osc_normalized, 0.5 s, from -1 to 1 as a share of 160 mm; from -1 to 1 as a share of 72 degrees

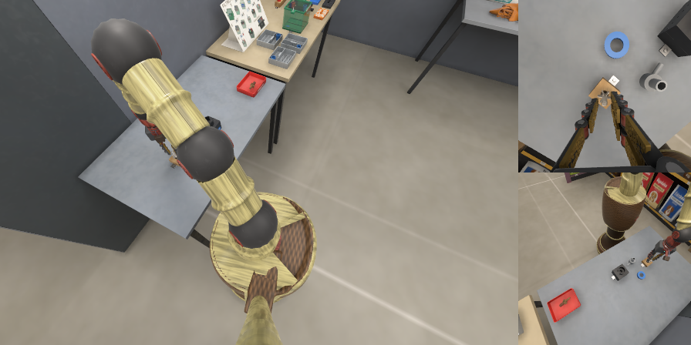R 526 -324 92, 0 0 -100, -88 -47 0, 26. Camera -7 124 937, 10 -45 -89, -97 -23 0

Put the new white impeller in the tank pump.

[0.001, 0.003, -0.011, 0.003, -0.005, 0.000, 1.00]
